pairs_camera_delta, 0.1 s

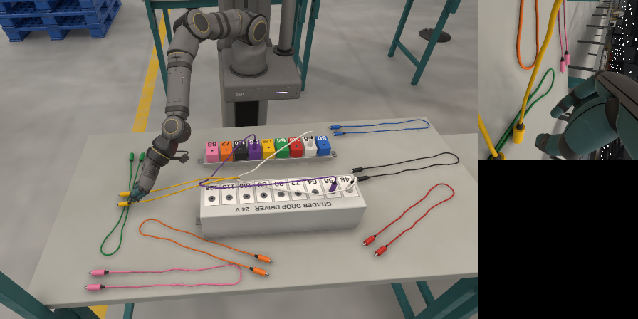R -293 94 868, -69 49 52, -3 71 -71, 14, tips 13 21 104, 13 58 105, 5 37 62. Base. Camera 748, -1 -69 -72

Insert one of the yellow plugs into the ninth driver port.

position x=+0 y=+2 z=+1 rotation rx=-0.1 ry=-0.2 rz=-0.1 grip=-1 thumb thumb_x=-1 thumb_y=+0 thumb_z=+0 index index_x=+0 index_y=+0 index_z=+0 middle middle_x=+0 middle_y=-1 middle_z=+0
